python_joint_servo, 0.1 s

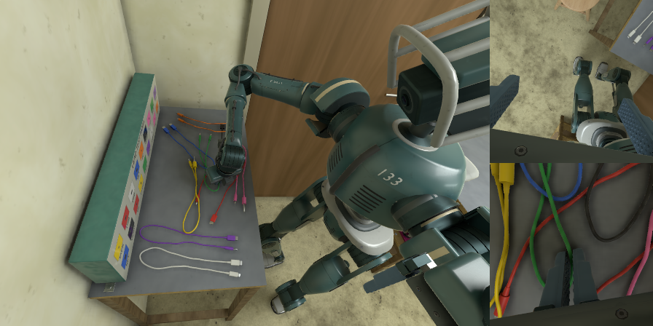R joints 76 53 -98 120 64 -93 151, 376 -255 18, 6 -29 -96, -99 -17 -1, 6. L joints 158 52 -117 98 -47 112 -135, 340 279 445, 0 0 -100, 0 -100 0, 110. Torso joints 413. Base. Camera 560 215 740, -33 -56 -76, -93 34 15
right.servo_j([1.330, 0.918, -1.719, 2.098, 1.115, -1.615, 2.639])
right.gripper.move(0.006)
left.servo_j([2.750, 0.903, -2.051, 1.711, -0.817, 1.963, -2.354])
left.gripper.move(0.110)
torso.move(0.413)
base.move(0.000, 0.000, 0.000)

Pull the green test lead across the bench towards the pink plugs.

right.servo_j([1.331, 0.918, -1.718, 2.099, 1.117, -1.616, 2.639])
right.gripper.move(0.020)
